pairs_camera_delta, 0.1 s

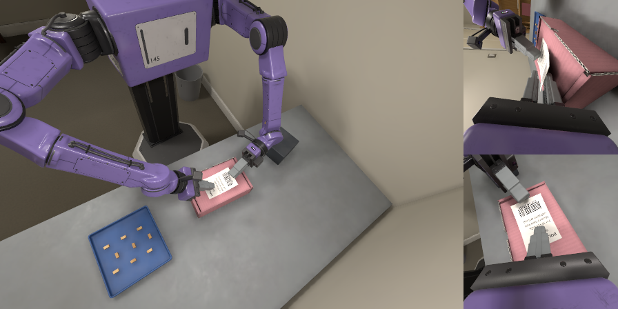R -77 111 726, 63 20 75, 24 87 -44, 0. L 5 70 758, -70 69 -20, 8 36 93, 15. Base. Camera 777, 16 -47 -87

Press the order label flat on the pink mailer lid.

R: position x=-1 y=+3 z=+5 rotation rx=+0.1 ry=-0.6 rz=+0.3 | L: position x=+39 y=-19 z=+2 rotation rx=+1.0 ry=+1.1 rz=-0.4 grip=+7 | base forward=+0 left=+0 turn_left=+0.0
